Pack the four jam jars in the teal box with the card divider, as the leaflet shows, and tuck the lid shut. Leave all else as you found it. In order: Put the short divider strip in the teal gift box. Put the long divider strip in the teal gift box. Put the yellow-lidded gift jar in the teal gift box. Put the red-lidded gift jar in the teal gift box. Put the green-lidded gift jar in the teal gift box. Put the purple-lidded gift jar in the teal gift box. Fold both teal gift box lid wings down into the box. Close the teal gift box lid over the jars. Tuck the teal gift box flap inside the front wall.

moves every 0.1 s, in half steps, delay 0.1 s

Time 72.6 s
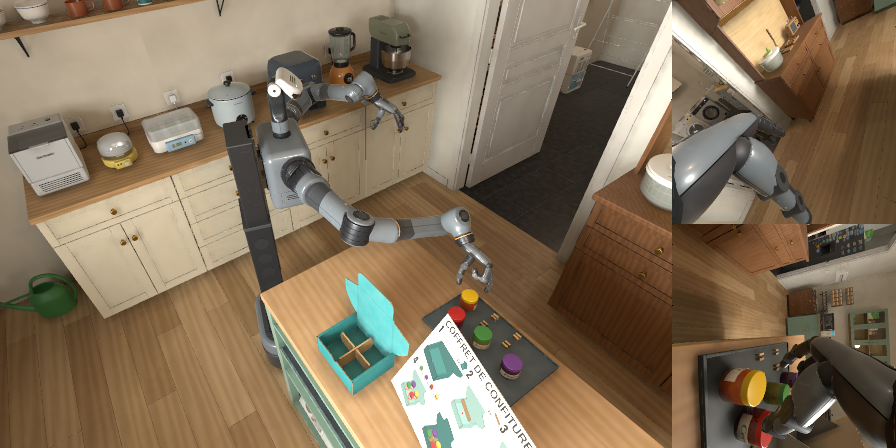C541 R598760465472576442590500456048t517503624i528590625m506544575r487540566e505705477 L546714652500600500400500507096t517513621i529394624m506393625r482393621e459699712

Re492554502
R501500502e492560507
R501502502500500500500e495564512
Re495564516
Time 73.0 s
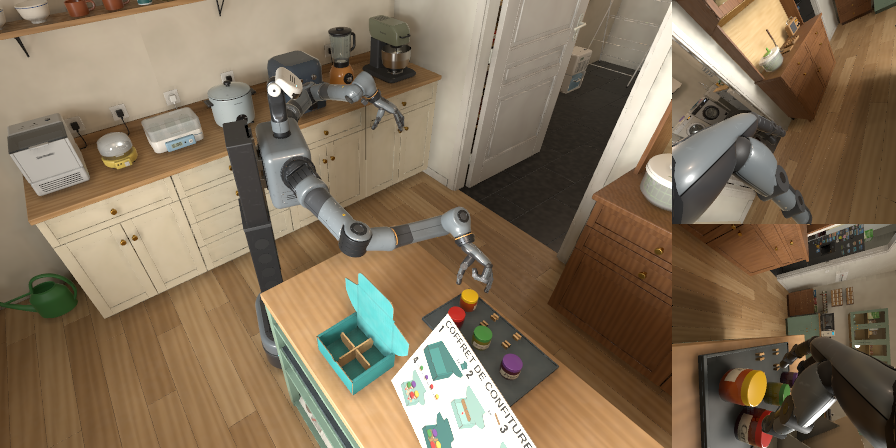C541 R598760465472577442590500456048t517503624i528590625m506544575r487540566e503718478 L546714652500600500400500507096t517513621i529394624m506393625r482393621e459699712

Re497568524
R499500503500500500500e499568530
Re503566537
R501500502e505564542
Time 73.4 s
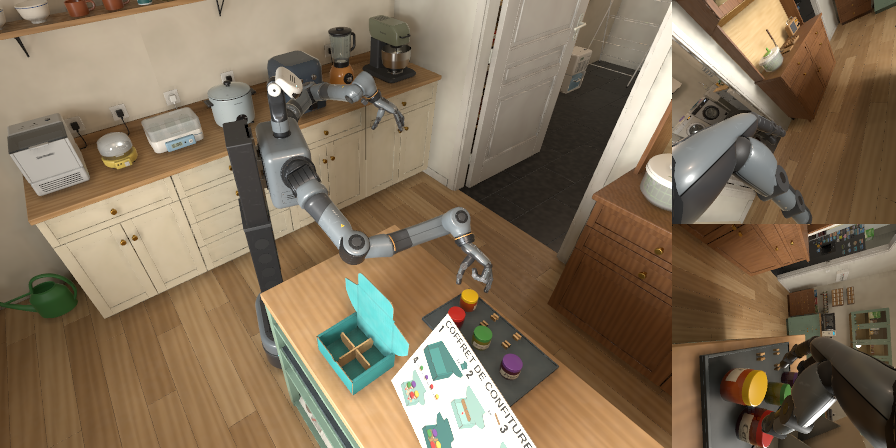C541 R598760465472577443590500456048t517503624i528590625m506544575r487540566e503733485 L546714652500600500400500507096t517513621i529394624m506393625r482393621e459699712

Re507560548
R501500504e510554551
Re511550557
Re510536547
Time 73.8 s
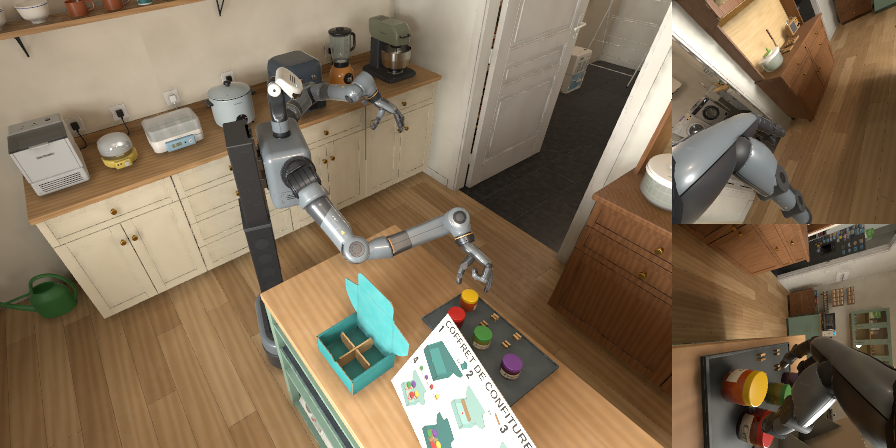C541 R598760465472577443589500455048t517503624i528590625m506544575r487540566e505745496 L546714652500600500400500507096t517513621i529394624m506393625r482393621e459699712

hold
R500500500
hold
hold
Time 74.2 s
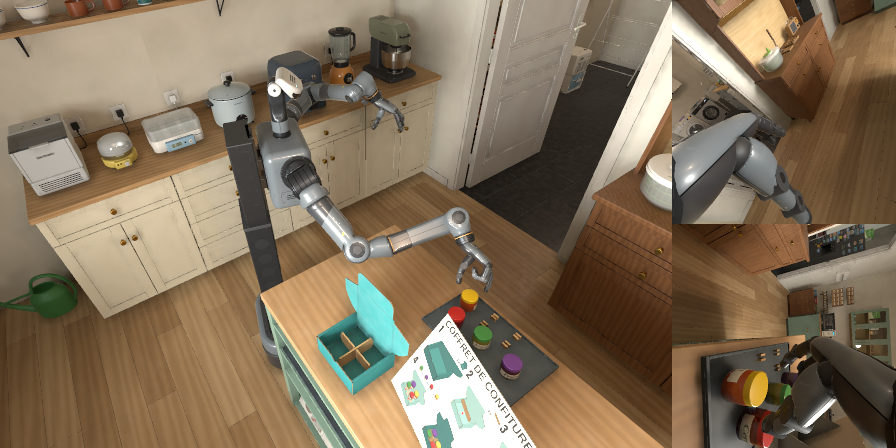C541 R598760465472577442589499455048t517503624i528590625m506544575r487540566e505747499 L546714652500600500400500507096t517513621i529394624m506393625r482393621e459699712

R496522493
R493542485t500502500i500498500
R494548487501500502500t500505500i500496500
R498542494i500496500
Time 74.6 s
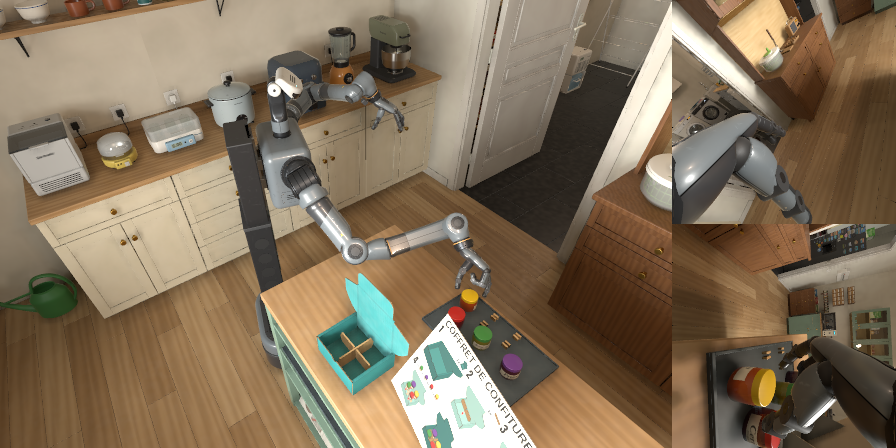C541 R597767462471576442589500455045t517504624i527588625m506544575r487540566e503749498 L546714652500600500400500507096t517513621i529394624m506393625r482393621e459699712

R500526500t500504500i500496500
Rt500504500i500496500
Ri500496500
Rt500503500i500495500
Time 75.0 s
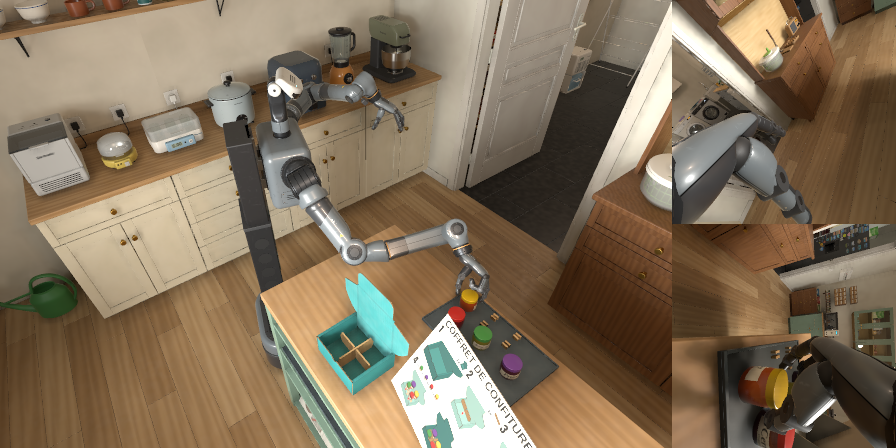C541 R597770462471576442589500455038t517509624i527583625m506544575r487540566e502749499 L546714652500600500400500507096t517513621i529394624m506393625r482393621e459699712

Rt500503500i500495500
R500500500i500495500
Rt500503500i500501500
Rt500499500i500499500
Rt500507500i499491499m500500499r500500499
Rt501516498i499481497m500500497r500500497
Rt502524496i498476494
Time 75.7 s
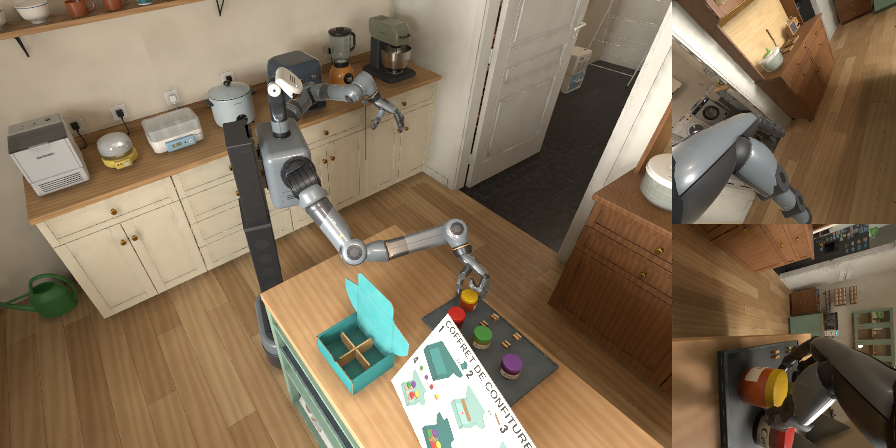C541 R597771462471576442589500455032t517512624i526578625m506544574r487540566e502749499 L546714652500600500400500507096t517513621i529394624m506393625r482393621e459699712

Ri498478495m500500497r500500497
R498494501t503525495i498476494m500500497r500500497
R496472499499498498500m500500497r500500497
R491446499499494496500m500500497r500500497
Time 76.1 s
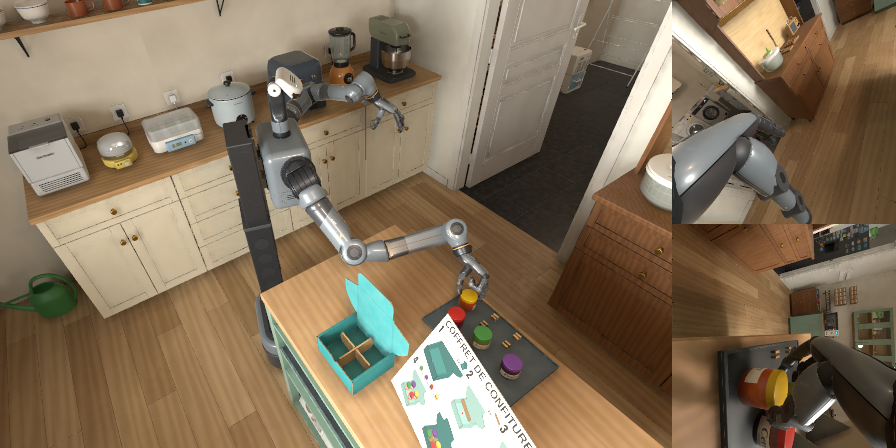C541 R597770463471576442590500455030t515514623i526577625m506544570r487540562e502749498 L546714652500600500400500507096t517513621i529394624m506393625r482393621e459699712

R471428494498484492500
R447420491496474489500t505524496m500500497r500501497
R433420487493470485500
R428422483493470485500m500500497
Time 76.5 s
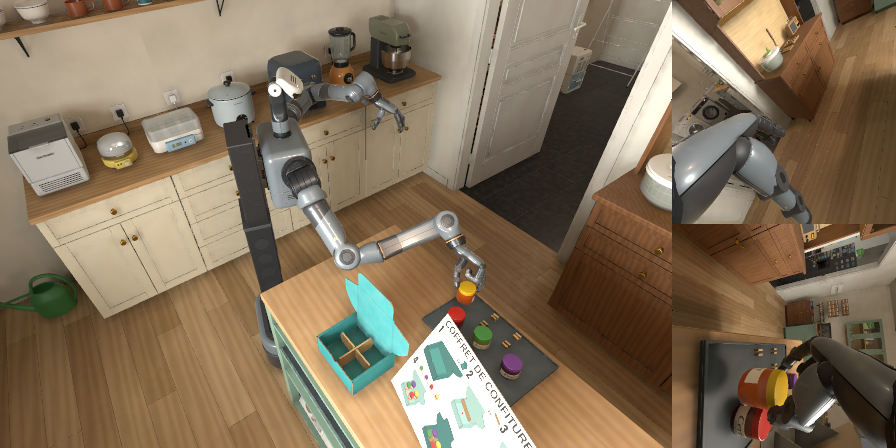C541 R590754461486576437595492469030t515514623i526577625m506544566r487541558e489751490 L546714652500600500400500507096t517513621i529394624m506393625r482393621e459699712

R426424479494472487500m500501498r500501499
R425424475494474487500
R425426473495474489500
R426428471493474492500
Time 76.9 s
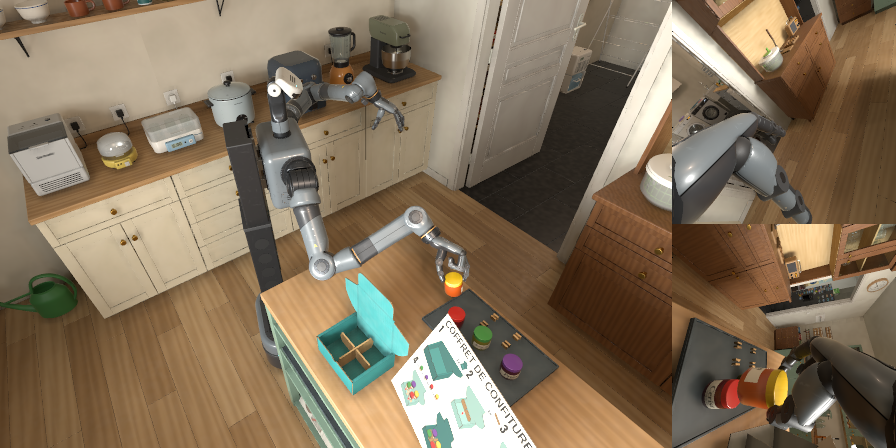C541 R574737456508573432598481491031t516514623i526577625m506545564r487542557e470752484 L546714652500600500400500507096t517513621i529394624m506393625r482393621e459699712

R427428466491472492500
R426430464492468494500
R427434462491468497500
R428432457489468499500
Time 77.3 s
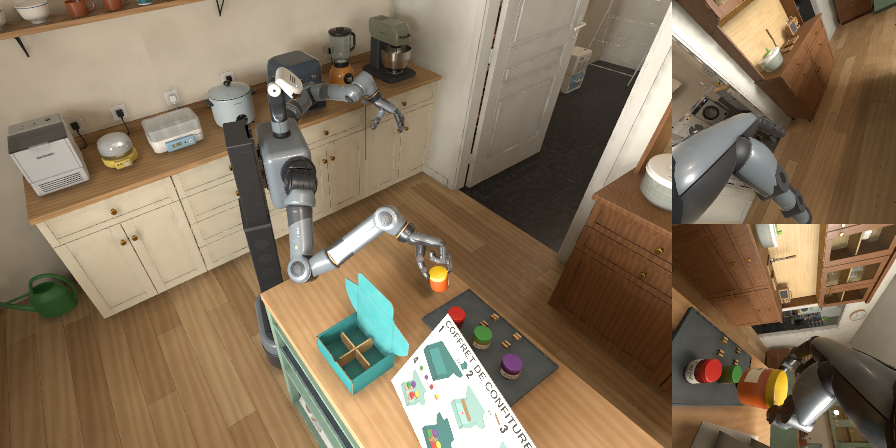C541 R559722450527568432596477515031t516514623i526577625m506545564r487542557e454750481 L546714652500600500400500507096t517513621i529394624m506393625r482393621e459699712

R427434454490470501500
R428434451490472501500
R427436447489476504500
R428440445487476506500
